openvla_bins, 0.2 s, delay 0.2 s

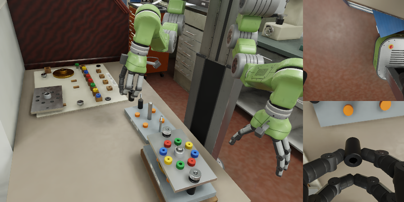R -88 -31 747, -30 85 44, 36 52 -77, 16, tips 18 -16 146, 18 16 147, -18 5 142, -18 -6 142. L 319 157 630, -7 84 54, -64 -45 63, 126, tips 18 74 147, 18 -74 147, -18 -74 147, -18 74 147. Base. Camera 520, 7 -84 -53

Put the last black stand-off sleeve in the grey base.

157 138 113 128 128 128 1 128 128 128 128 128 128 128 128 128 128 128 128 128 128 128 128 128 128 255 128 128 128 128 128 128 128 128 128 128 128 128 128 128 128
